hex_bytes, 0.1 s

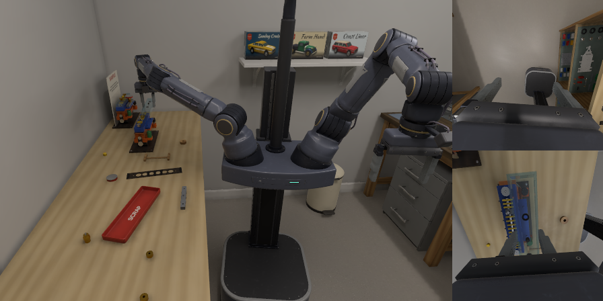R -410 481 1422, 0 100 0, 99 0 10, 44. L 429 376 575, 0 100 0, -100 0 7, 110. Base. Camera 697, 0 47 88, 100 -1 0

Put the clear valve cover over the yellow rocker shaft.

80274C81F7FF8017F2A397FF8067FE800800800000800800800
